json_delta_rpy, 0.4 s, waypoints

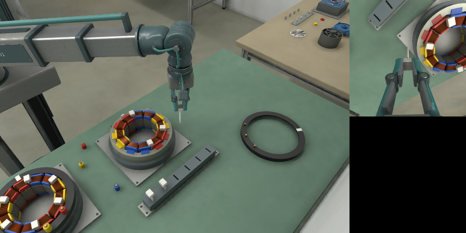R 640 401 189, 0 0 -100, -61 -79 0, 15. Base. Camera 1066 -15 767, -51 47 -73, 69 73 -1

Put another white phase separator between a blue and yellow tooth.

{"arm": {"position": {"x": -87.4, "y": -20.7, "z": 8.3}, "rotation": {"roll": 0.0, "pitch": 0.1, "yaw": -29.7}, "grip": 0.00}, "base": {"forward": 0.0, "left": 0.2, "turn_left": 0.0}}
